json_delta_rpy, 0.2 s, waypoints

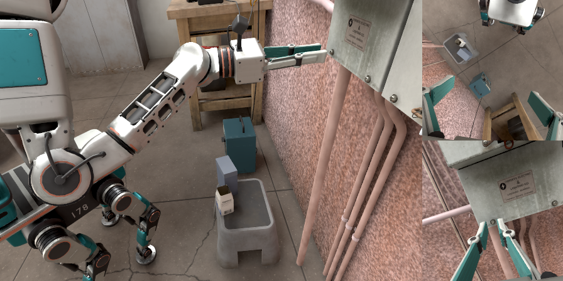R 480 -672 932, 71 -71 0, -70 -70 -11, 22. L 492 -56 1061, 0 0 -100, 0 100 0, 144. Camera -75 -892 1129, 56 58 -59, 67 -74 -9

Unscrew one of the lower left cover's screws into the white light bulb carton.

{"right": {"position": {"x": 4.4, "y": -4.2, "z": -0.4}, "rotation": {"roll": 0.1, "pitch": 0.1, "yaw": 0.0}}, "left": {"position": {"x": 0.1, "y": 0.1, "z": 0.0}}}
